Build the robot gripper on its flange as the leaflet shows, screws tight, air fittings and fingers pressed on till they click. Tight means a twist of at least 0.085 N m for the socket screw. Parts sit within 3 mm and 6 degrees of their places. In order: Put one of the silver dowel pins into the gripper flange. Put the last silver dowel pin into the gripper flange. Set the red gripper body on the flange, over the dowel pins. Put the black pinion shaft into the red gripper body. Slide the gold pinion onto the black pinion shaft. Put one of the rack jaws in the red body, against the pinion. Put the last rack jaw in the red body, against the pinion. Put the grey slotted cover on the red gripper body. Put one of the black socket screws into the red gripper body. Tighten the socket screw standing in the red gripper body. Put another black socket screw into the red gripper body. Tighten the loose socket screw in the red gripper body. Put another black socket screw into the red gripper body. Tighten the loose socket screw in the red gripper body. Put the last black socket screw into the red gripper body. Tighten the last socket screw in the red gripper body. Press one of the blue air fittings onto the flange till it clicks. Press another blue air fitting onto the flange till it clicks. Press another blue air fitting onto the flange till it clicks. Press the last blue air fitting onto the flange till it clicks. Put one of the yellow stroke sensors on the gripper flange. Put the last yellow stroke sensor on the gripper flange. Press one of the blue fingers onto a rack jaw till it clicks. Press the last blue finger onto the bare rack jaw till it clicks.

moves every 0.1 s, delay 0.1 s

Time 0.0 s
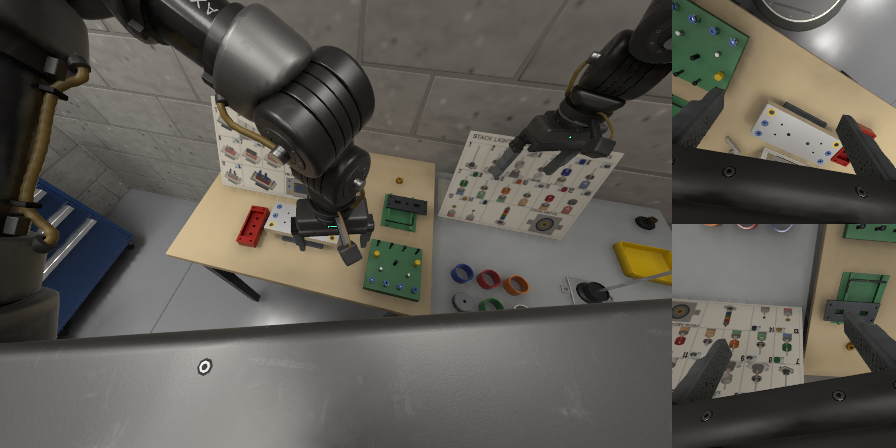C560 R605598341500600500400500494110e633504291 L499607300500600500400500493110e448506317

hold
R500498500 L500498500
R500492500e500492500 L500492500e500492500
R500484500e500484500 L500484500e500484500
R500476500e500477500 L500476499e500477500
R499471499e499474499 L499472499e498473499
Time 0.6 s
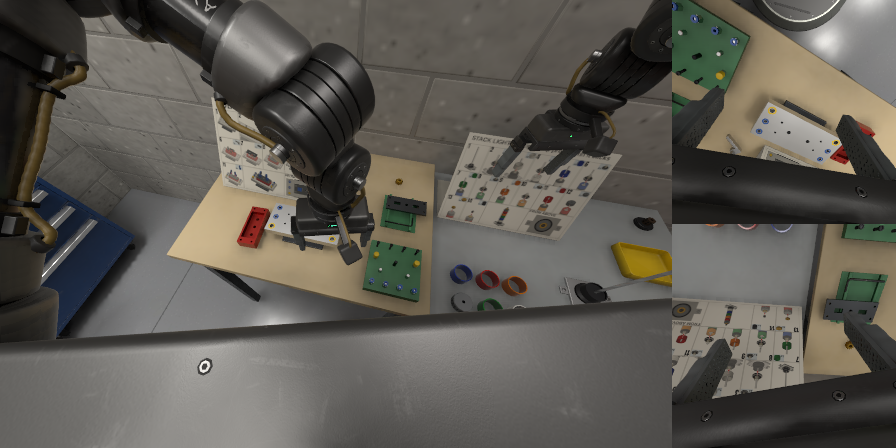C560 R605598341500600500400500494110e633504290 L499606300500600500400500494110e448505317

R499471499e499474498 L499472499e498473498
R500475500e500476499 L500475500e499476499
R500479500e500479500 L500479500e500479500
R500479500e500479501 L500479501e500479500
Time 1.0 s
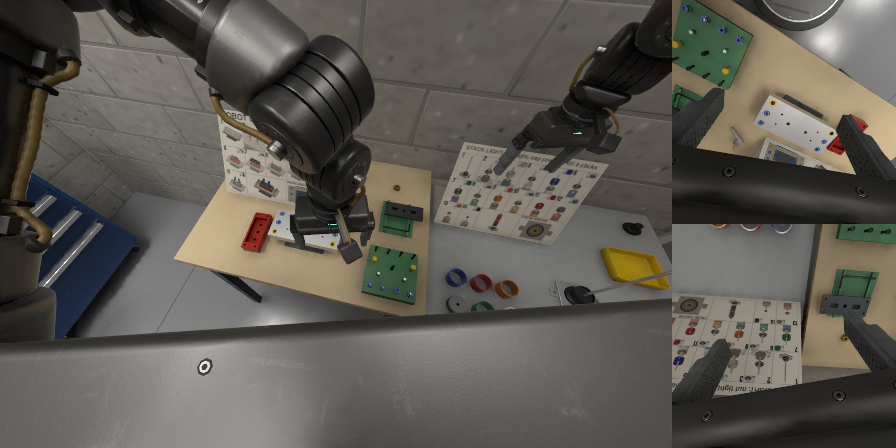C560 R605596341500600500400500494110e633502290 L499605300500600500400500494110e448503317

R500479500e500479500 L500479500e500479500
R500479500e500479500 L500479500e500479500
R499479500e500479500 L499480499e500480500
R499481499e500480501 L499481500e501481501
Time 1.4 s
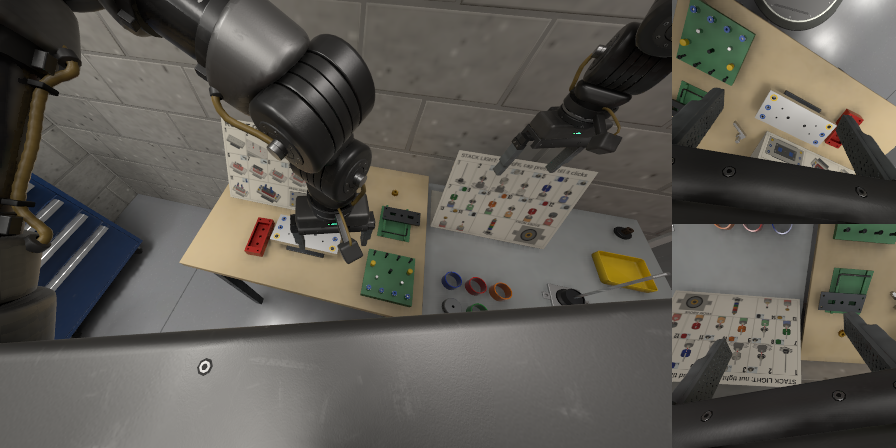C560 R605596341500600500400500494110e632502290 L499605300500600500400500494110e448503316

R500485500e501482503 L500485500e502483503
R500493500
hold
L500500500
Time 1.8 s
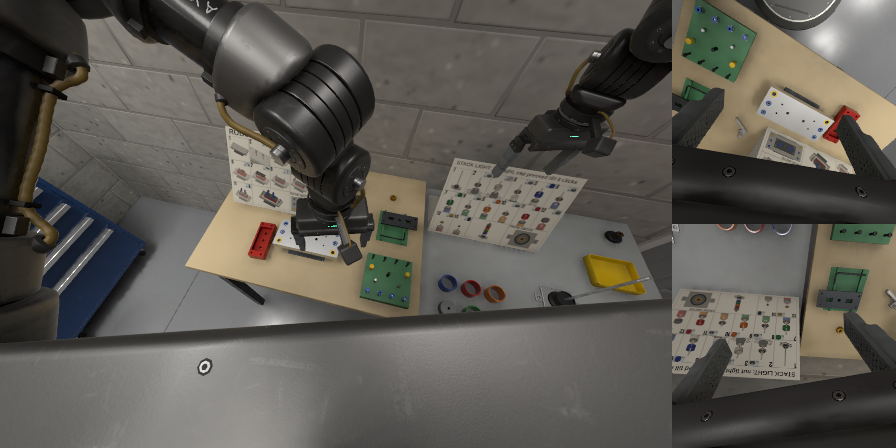C559 R605598341500600500400500494110e633504291 L499607300500600500400500494110e449506317

hold
hold
hold
B500500505
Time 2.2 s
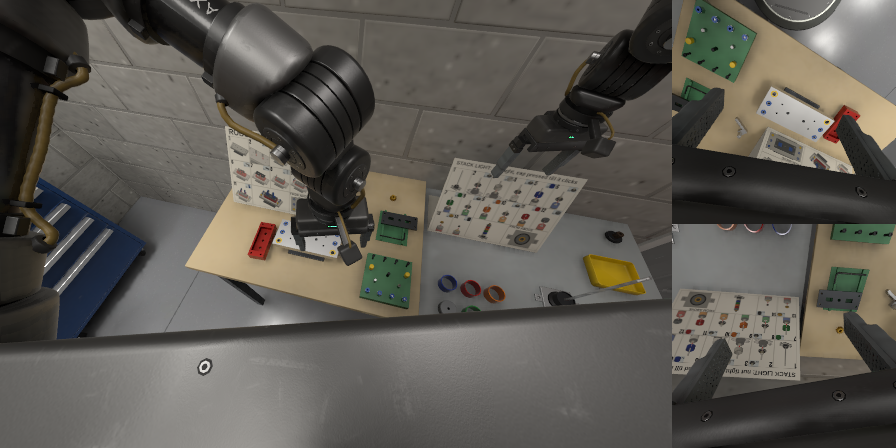C560 R605598341500600500400500494110e633504291 L499607300500600500400500494110e448506317

B502500518
B504500537
R497500502 B506500552
L496501502 B506500561
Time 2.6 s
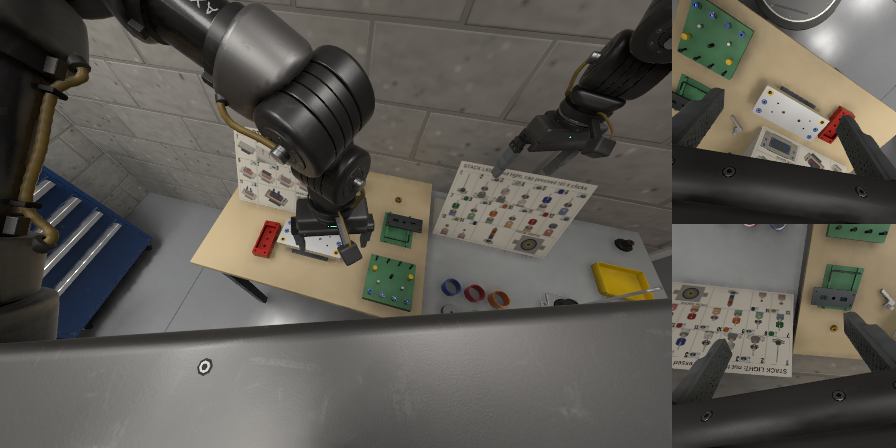C559 R604598341500600500400500494110e632504291 L499607300500600500400500494110e447506318

R496499503 B506500560
B505500551
B504500535
R503500496 B502500516
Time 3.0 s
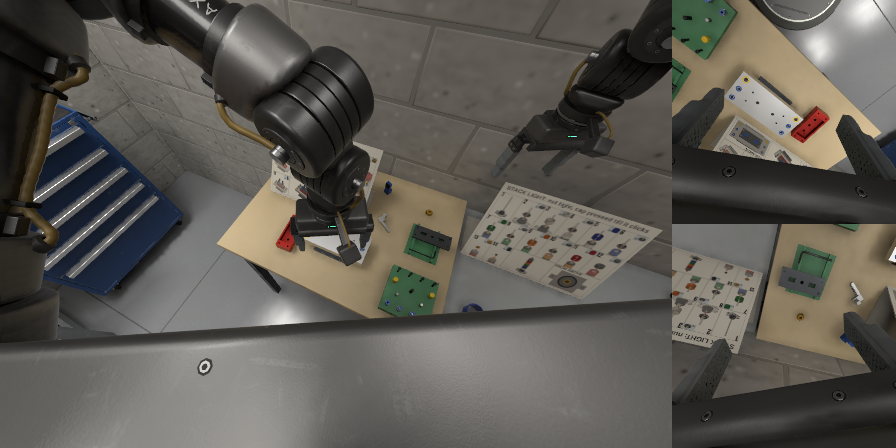C560 R605598341500600500400500494110e633504292 L499607300501600500400501494110e448506316

R504500496 L504499498 B501500504
B500500500
B500500503
B501500505
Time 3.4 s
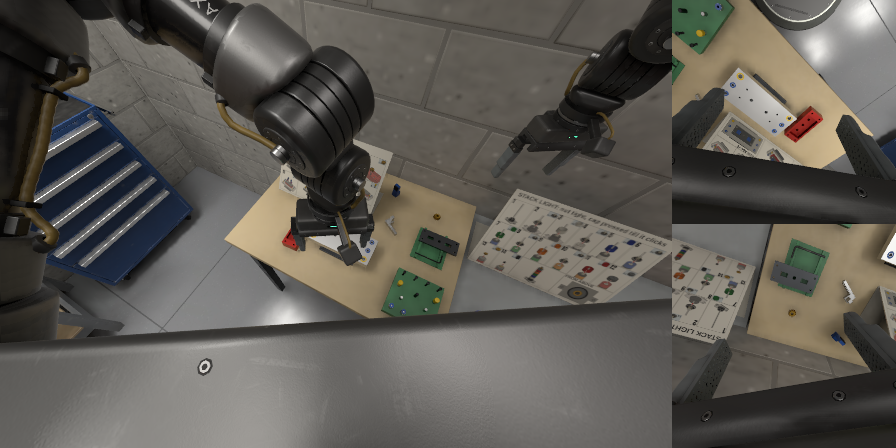C559 R604598341500600500400500494110e632504291 L499607300500600500400500494110e448506317

B501500507
B501500508
B501500510
B501500511
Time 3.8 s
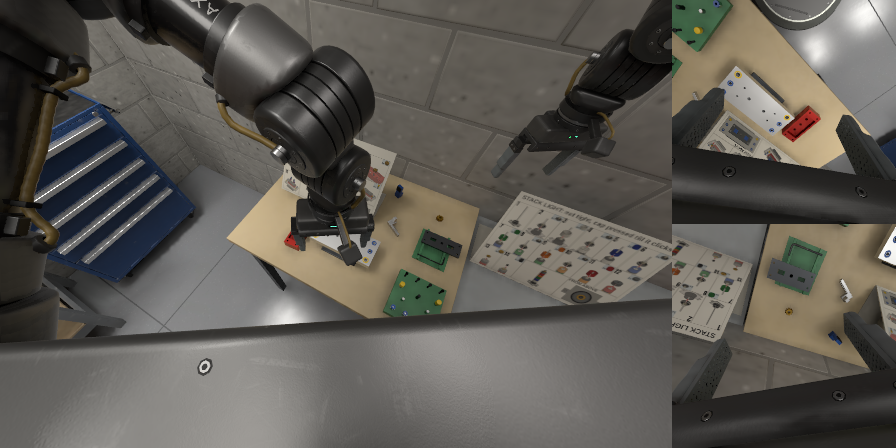C560 R605598341500600500400500494110e633504291 L499607300500600500400500494110e448506317

B501500513
R500500500 B501500514
B502500515
B502500515
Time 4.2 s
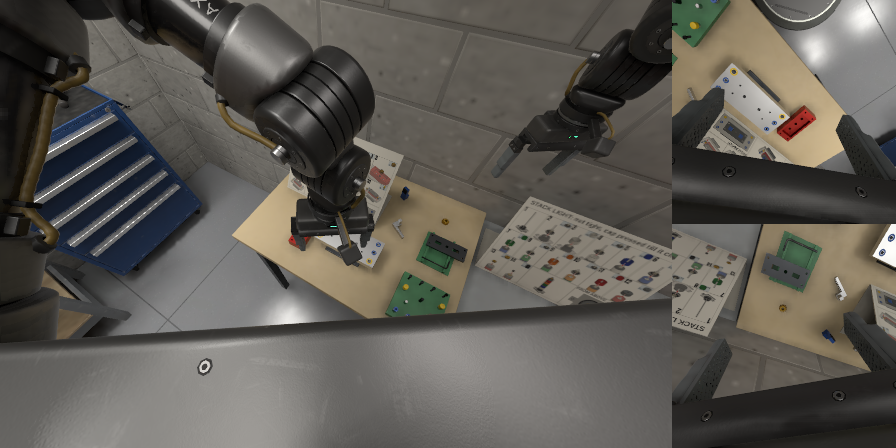C560 R605598341500600500400500494110e632504291 L499607300500600500400500494110e448506317

B502500516
B502500517
B502500518
B502500518
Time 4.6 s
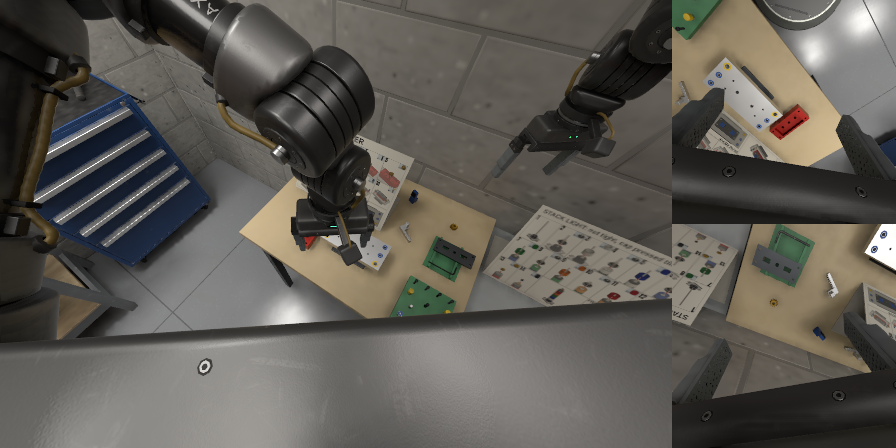C560 R605598341500600500400500494110e632504292 L499607300500600500400500494110e448506317

B502500518
B502500519
B502500519
B502500518
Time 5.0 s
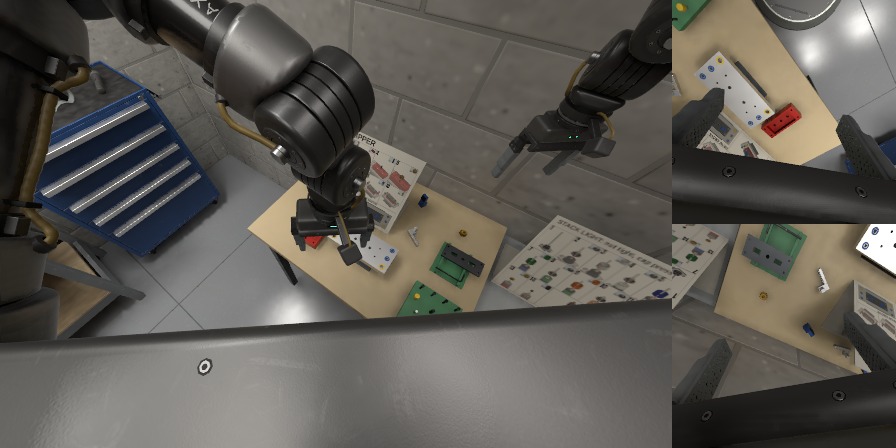C560 R605598341500600500400500494110e632504292 L499607300500600500400500494110e448506317

B502500518
B502500518
B502500517
B501500516
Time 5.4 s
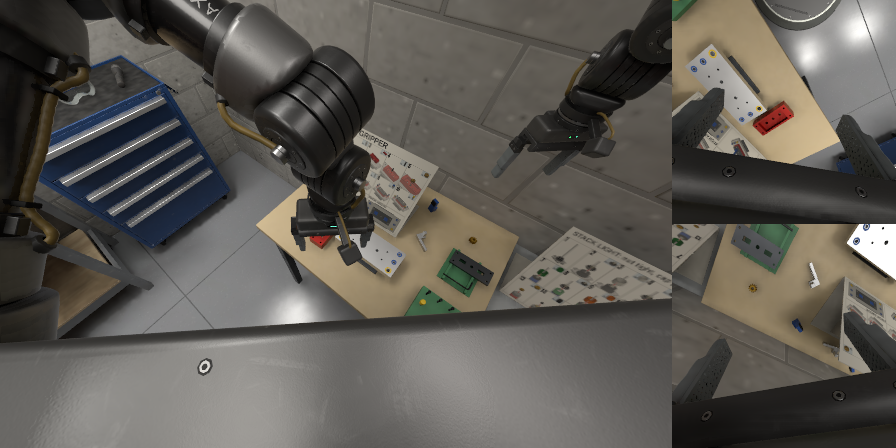C560 R605598341500600500400500494110e632504292 L499607300500600500400500494110e448506317

B501500515
B502500514
B502500513
B501500513
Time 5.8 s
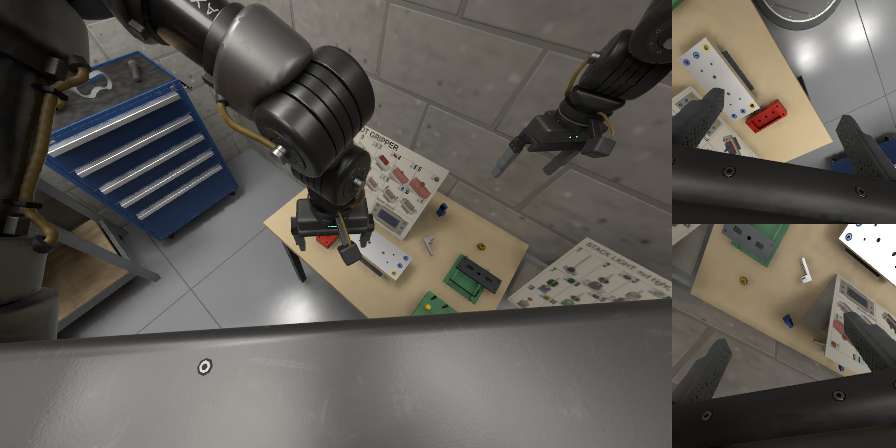C559 R605598341500600500400500494110e632504292 L499607300500600500400500494110e448506317

B501500511
B501500510
B501500508
B501500507
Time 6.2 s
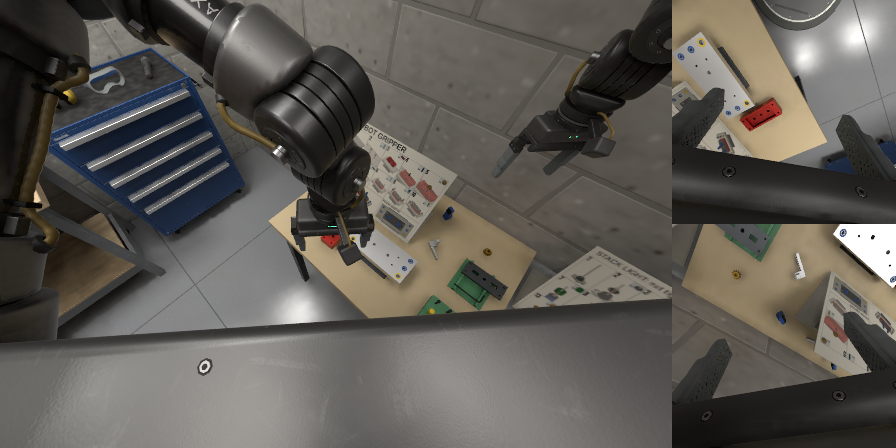C560 R605598341500600500400500494110e633504291 L499607300500600500400500494110e448506317

B501500505
B500500504
hold
hold
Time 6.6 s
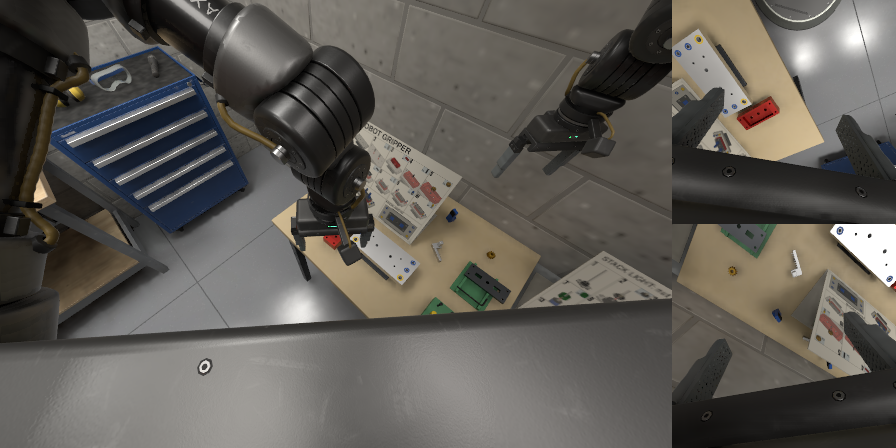C560 R605598341500600500400500494110e633504290 L499607300500600500400500494110e448506317

hold
hold
hold
hold
hold
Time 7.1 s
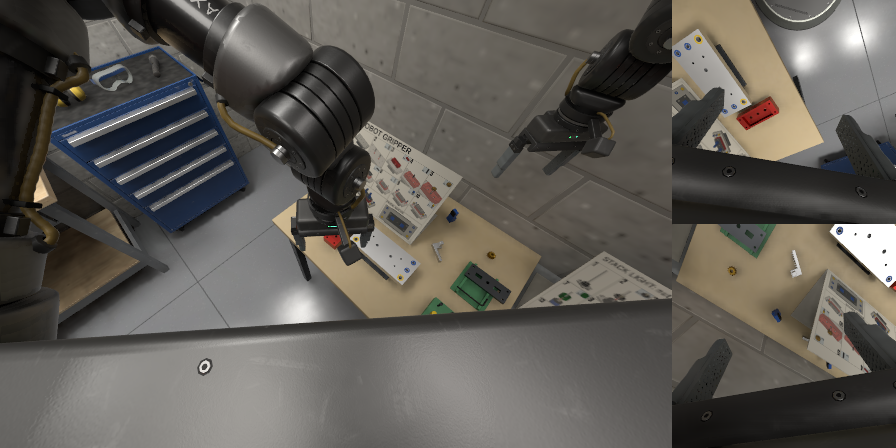C560 R605598341500600500400500494110e633504291 L499607300500600500400500494110e448506317

hold
hold
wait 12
B500500502
B500500504
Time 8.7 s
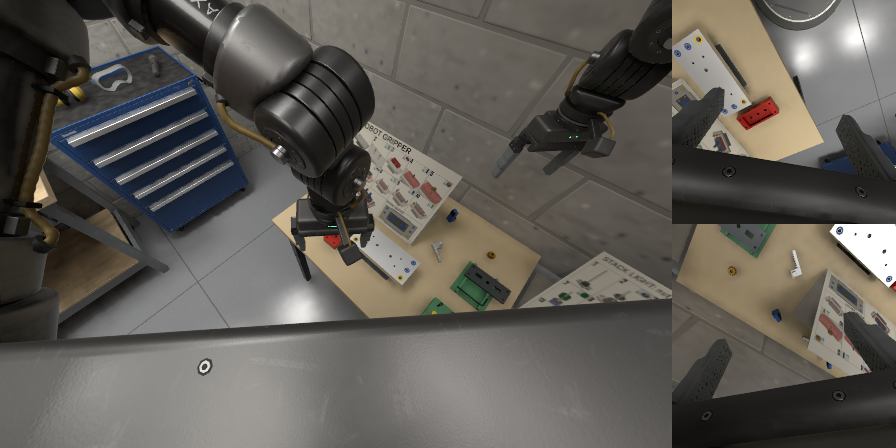C560 R605598341500600500400500494110e633504291 L499607300500600500400500494110e448506317

hold
hold
hold
hold
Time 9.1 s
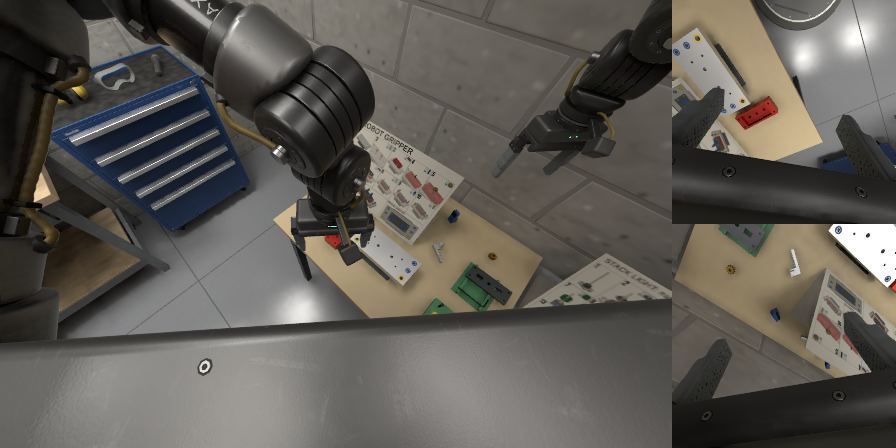C560 R605598341500600500400500494110e633504291 L499607300500600500400500494110e449506317

hold
hold
hold
hold
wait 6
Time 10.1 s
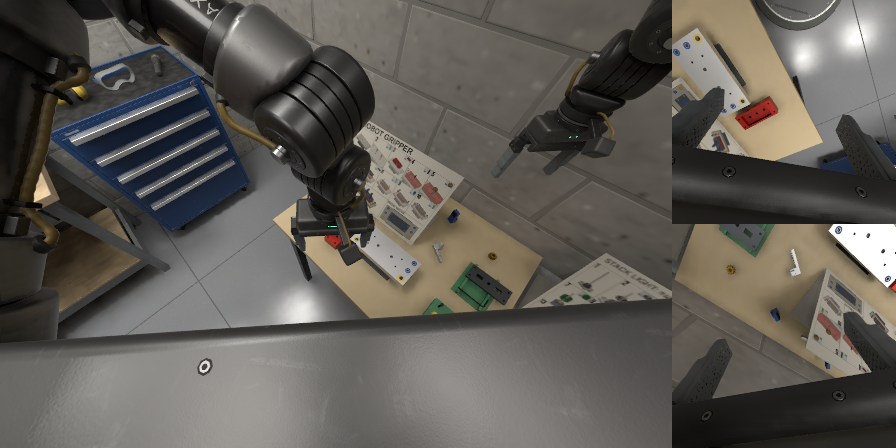C560 R605598341500600500400500494110e633504291 L499607300500600500400500494110e448506317

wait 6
B498500495
B493500482
B486500465
R503499496 L502499497 B480501448
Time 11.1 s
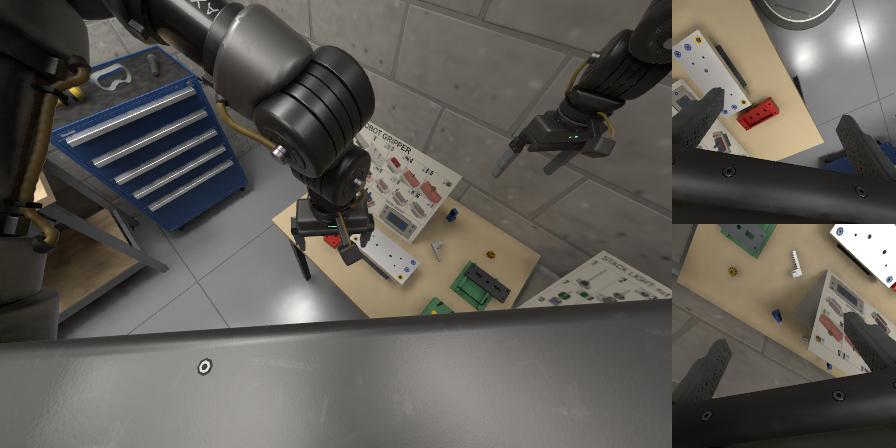C560 R605598340500600500400500494110e635504286 L499607300501600499400501494110e451506316

B475501436
R504499494 B473502431
B473502432
L499500500 B475501438
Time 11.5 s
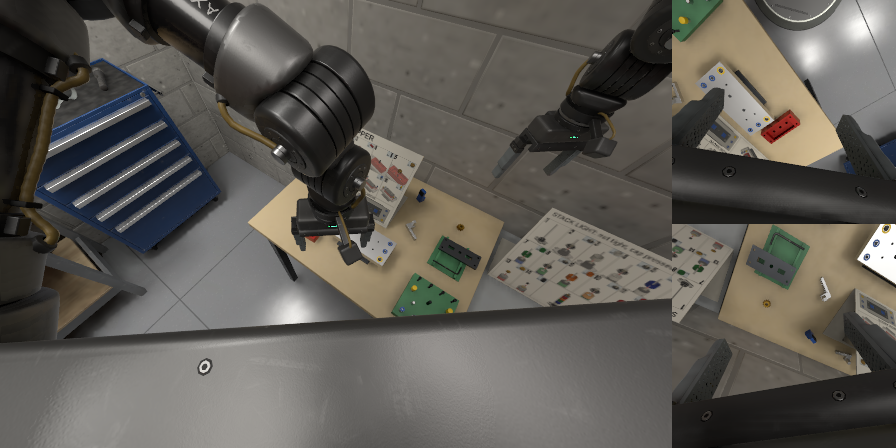C559 R605598340500600500400500494110e634504286 L499607300500600500400500494110e450506318

B479501450
B485501463
R497500503 L497500502 B493500481
B498500499
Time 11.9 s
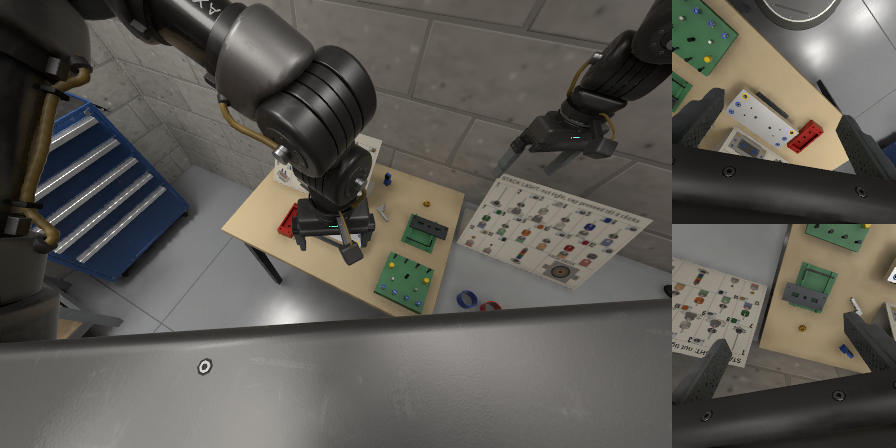C559 R605598341500600500400500494110e633504291 L499607301500600500400500494110e449506318

R497501505 L498501503 B500500515
B500500528
B500500540
R497498499 L497499498 B500500550
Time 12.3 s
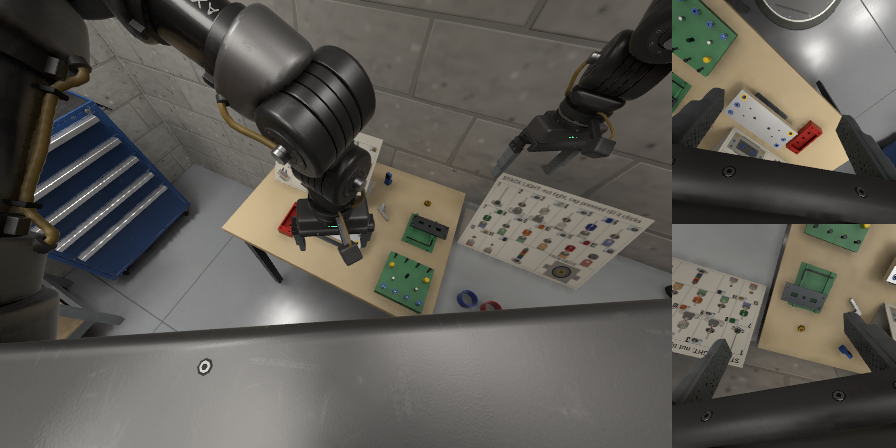C560 R605598341500600500400500494110e631504292 L499607300500600500400500494110e446506316

L498499498 B500500560
B500500568
R499500502 B500500573
B500500579
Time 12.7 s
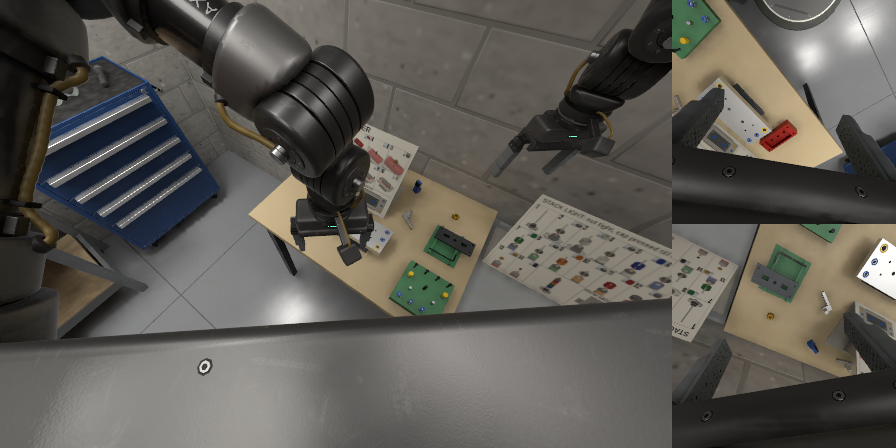C559 R604598341500600500400500494110e630504295 L499607300500600500400500494110e445506316

R498500501 L498500500 B500500579
L498500499 B500500579
R499499498 B500500578
B500500572
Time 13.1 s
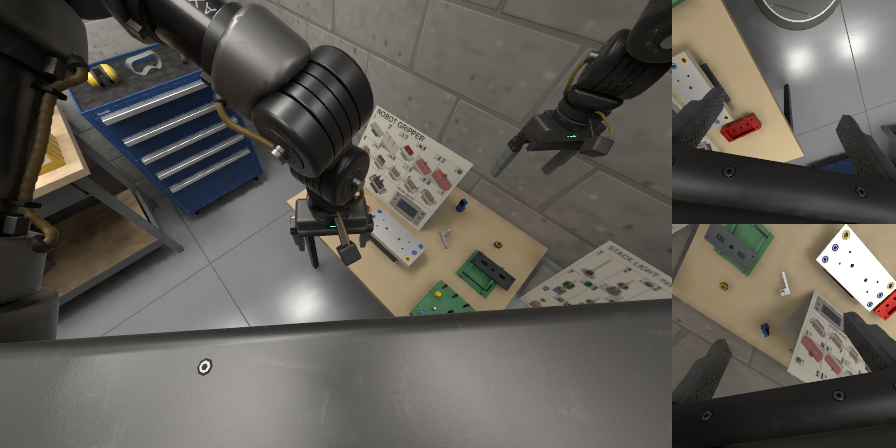C560 R604598341500600500400500494110e630504295 L499607300500600500400500494110e446506316

B500500566
B500500557
R501500499 B500500547
B500500535
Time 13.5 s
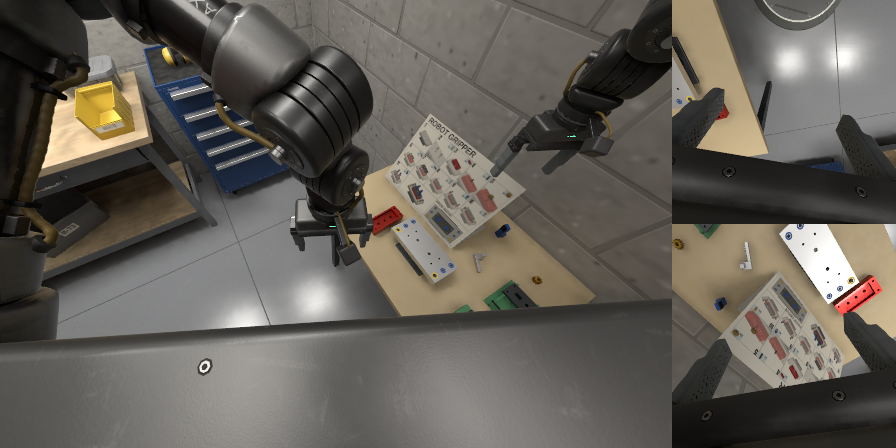C560 R604598341500600500400500494110e631504293 L499607300500600500400500494110e447506316

R502500498 B500500523
L502500499 B501500510
R503500498 B506500502
B517500499
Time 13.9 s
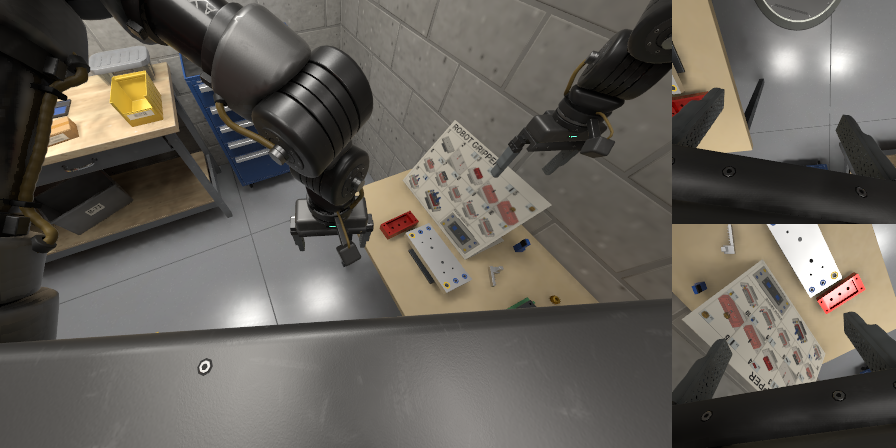C560 R605598341500600500400500494110e633504291 L499607300501600500400501494110e449506317

L501500502 B530500500
B543500500
B553500500
B559500500
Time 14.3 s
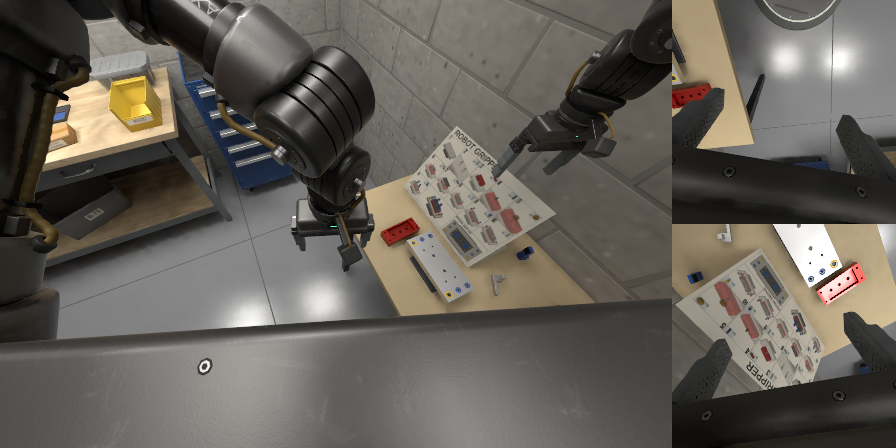C559 R605598341500600501400500494110e632504295 L499607301500600500400500494110e448506322

B563500501
B564500500
B563500500
B557500500
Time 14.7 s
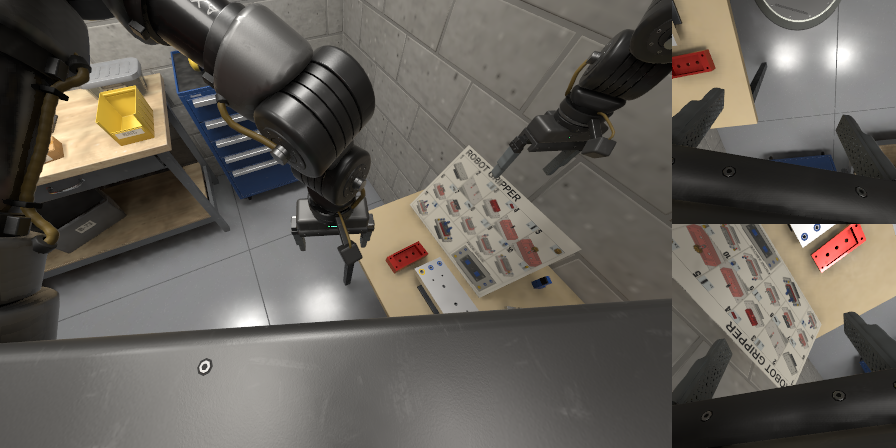C560 R605598341500600500400500494110e633504290 L499607300500600500400500494110e448506317

B549500501
B539500500
B525500500
B512500500
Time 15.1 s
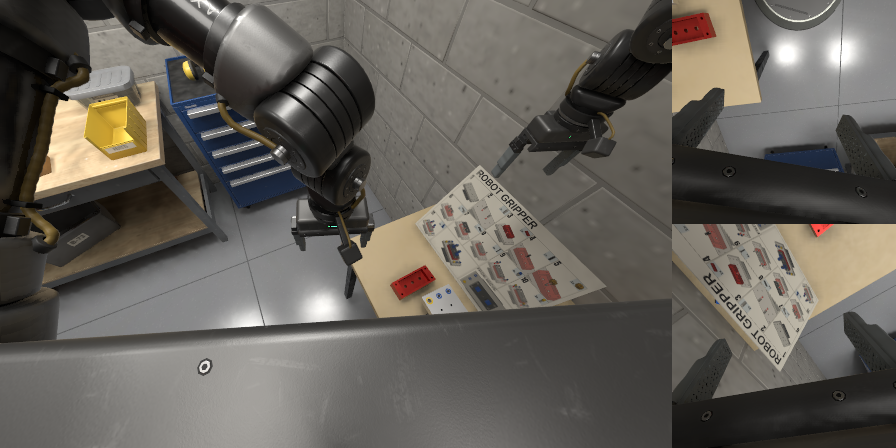C560 R605598340500600499400500494110e633504289 L499607300500600499400500494110e449506316

B503500497
B499500489
B499500479
B500500469
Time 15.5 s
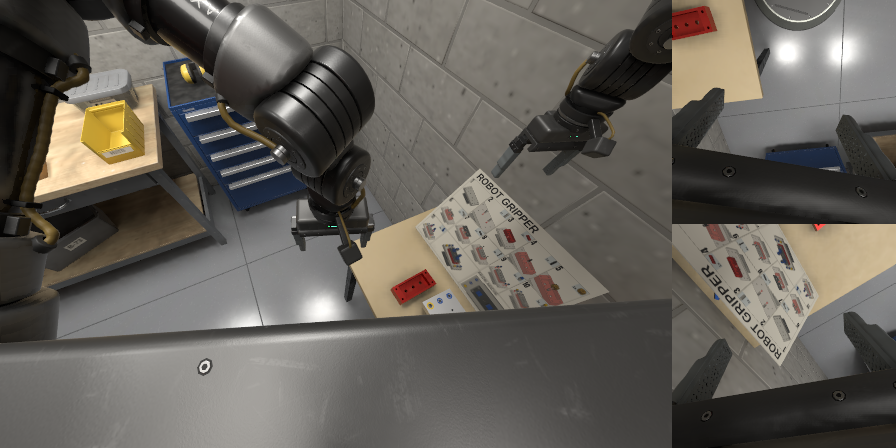C559 R605598341500600500400500494110e634504290 L499607300500600500400500494110e450506319

B500500460
R502501501 B500500451
R502500498 B500500444
L501499497 B500500436
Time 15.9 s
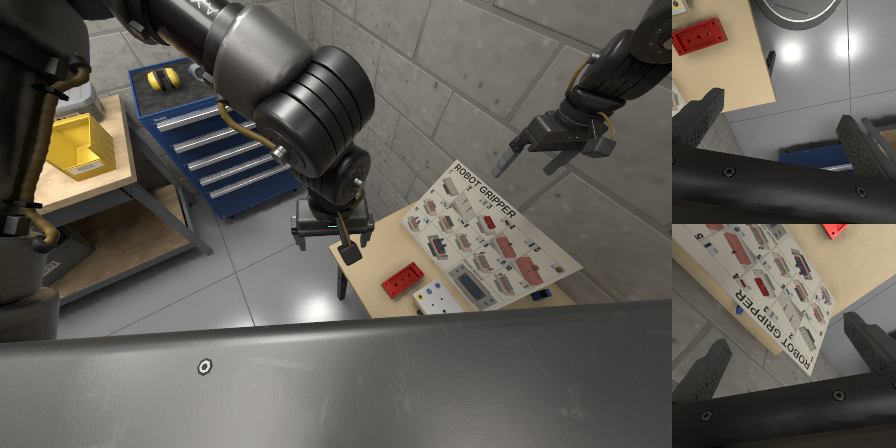C560 R605598340500600500400500494110e635504286 L499607300500600500400500494110e451506318

R501499497 B500500431
B500500425
B500500422
B500500419
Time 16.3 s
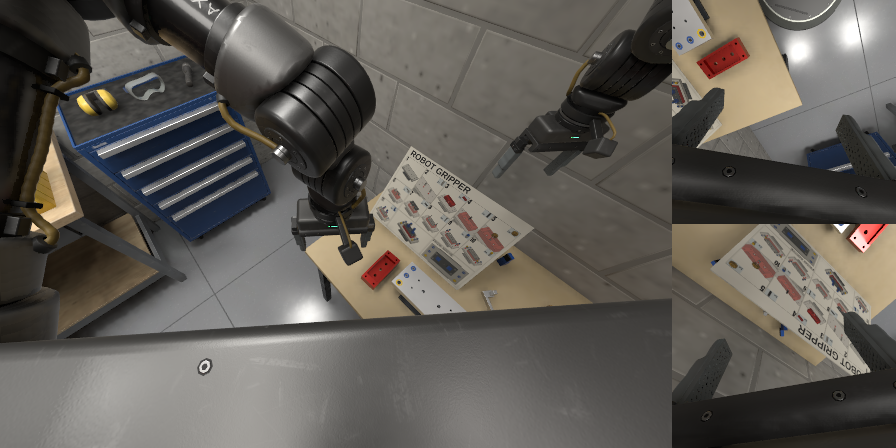C560 R605598340500600500400500494110e635504286 L499607300500600500400500494110e451506319

B500500416
R500499498 B500500415
B500500417
B500500417
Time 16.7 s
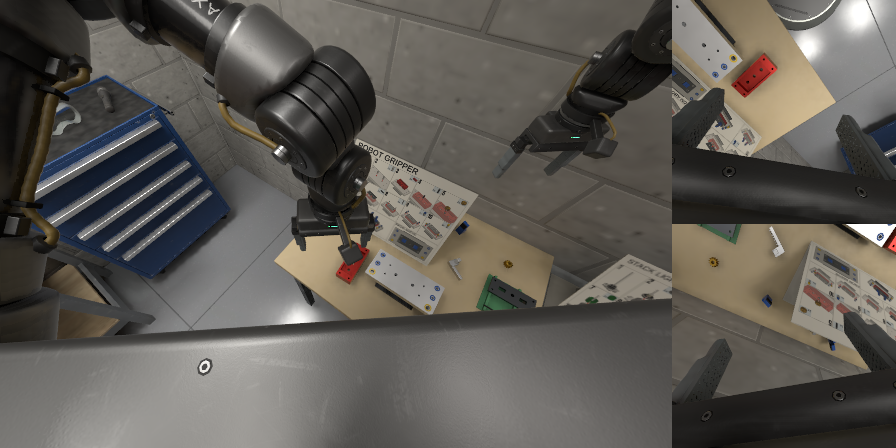C560 R605598340500600500400500494110e635504286 L499607300500600500400500494110e451506319

B500500420
B500500424
B500500427
B500500434
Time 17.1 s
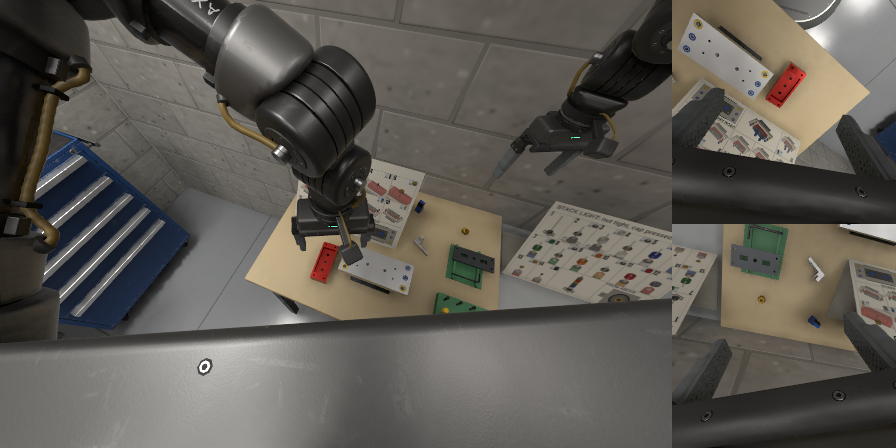C560 R605598340500600500400500494110e635504286 L499607300500600500400500494110e451506318

R499500500 B500500441
B500500448
B500500455
R498499501 B500500465
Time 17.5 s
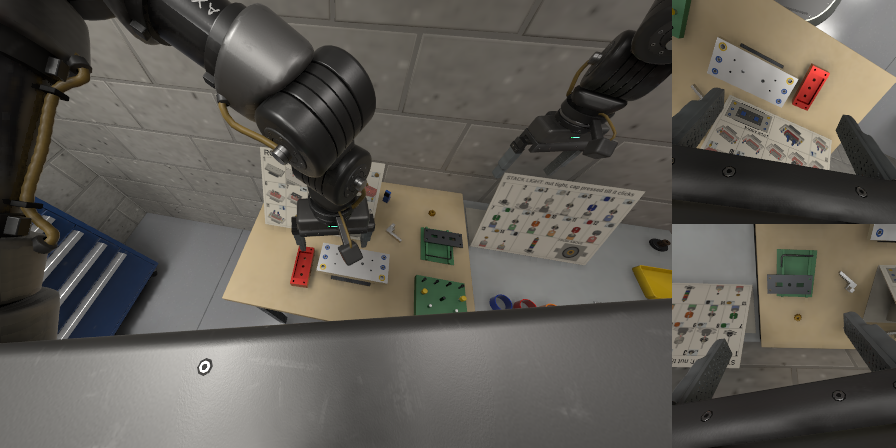C560 R605598340500600500400500494110e634504288 L499607300500600500400500494110e450506318

B500500475
B500500484
R498500501 L498500500
hold
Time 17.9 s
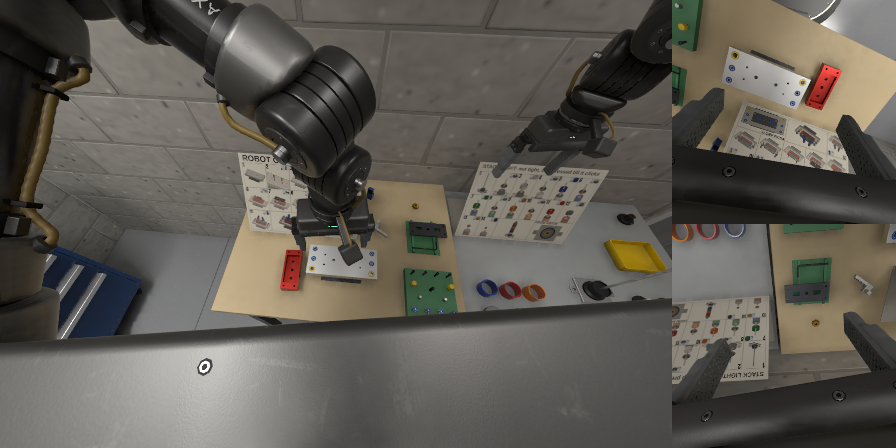C560 R605598341500600500400500494110e633504291 L499607300500600500400500494110e448506317

hold
hold
hold
hold
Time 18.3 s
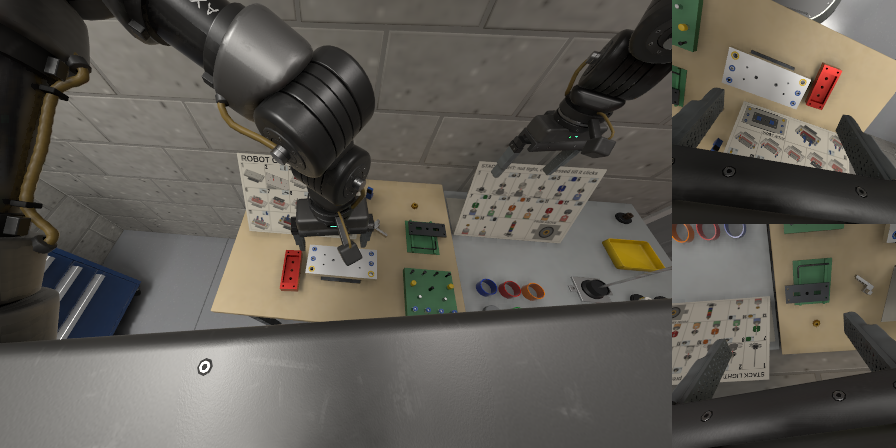C560 R605598341500600500400500494110e633504291 L499607300500600500400500494110e449506317

hold
R501500499
R503499498
R508499497501501499500
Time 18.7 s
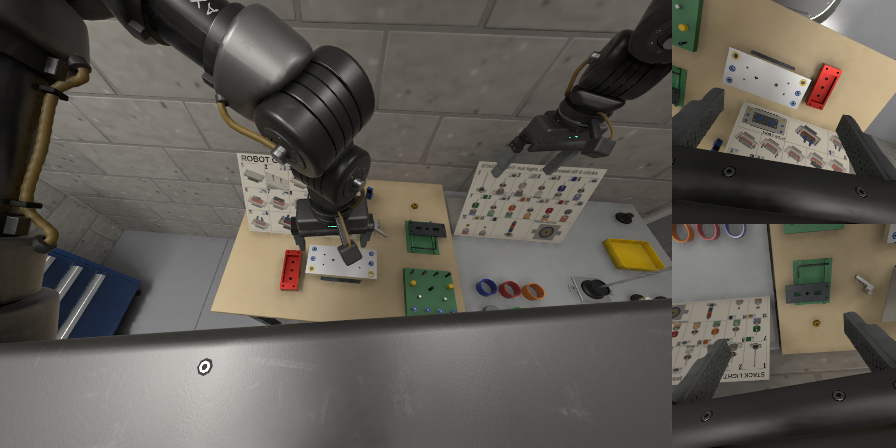C560 R605598341500600500400500494110e633504290 L499607300500600500400500494110e448506317

R514499495
R519500492501502499500e508499486
R522500489501502499500e510498482
R525501486502503499500e512500479
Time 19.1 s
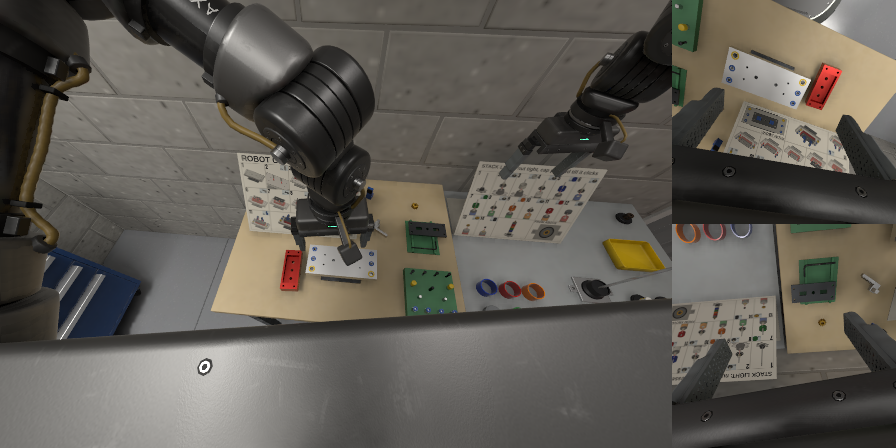C560 R611598338501600501400501496110e636504285 L499607300500600500400500494110e448506317

R527502484502503499500e515503476
R529504481502503499500e517505473
R529507478501503500500e517508472
R528510475e518511471
